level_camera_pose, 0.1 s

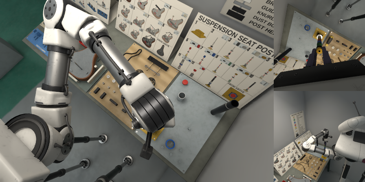R 5 509 52, 1 100 0, -100 1 -2, 19. Base. Camera 790, -9 95 31, 100 9 0
R501627263501600500400501498019 B500500500

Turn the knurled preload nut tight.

R501627263501600500411501546000
